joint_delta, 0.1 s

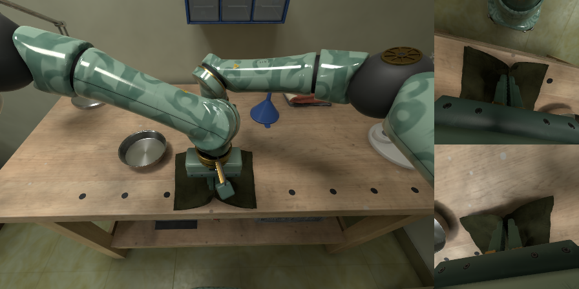R joints 98 4 -106 72 -110 91 40, 507 6 963, 0 -1 -100, 1 -100 1, 8. L joints 107 10 -114 110 116 -78 120, 364 7 964, 0 0 -100, -2 100 0, 3. Torso joints 359. Base. Head 0 50. Camera 136 0 1391, 64 0 -77, 0 -100 0

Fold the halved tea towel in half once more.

R528488509490515527485499 L536521515519543484491497 B500500500
